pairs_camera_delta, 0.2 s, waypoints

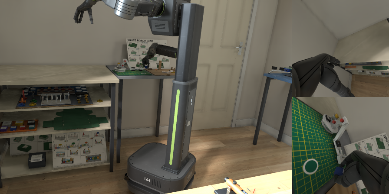R 5 -255 2053, 12 86 49, -75 -25 62, 8, tips 13 24 104, 13 54 104, 5 36 61, -8 34 54, -18 33 49. L -344 -428 1368, -6 95 29, 86 20 -46, 81, tips 13 10 103, 18 -89 104, 3 -90 105, -11 -90 102, -24 -88 86. Base. Camera 1205, 6 -96 -29

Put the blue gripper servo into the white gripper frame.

R: position x=+1 y=-1 z=-1 rotation rx=-2.6 ry=-18.0 rz=-3.3 grip=-8 thumb thumb_x=+3 thumb_y=+28 thumb_z=-12 index index_x=+5 index_y=-27 index_z=-13 middle middle_x=+0 middle_y=+0 middle_z=-2 ring ring_x=+0 ring_y=+0 ring_z=-2 little little_x=+1 little_y=+1 little_z=-2 | L: position x=+0 y=+0 z=+0 | base forward=+0 left=+0 turn_left=+0.0
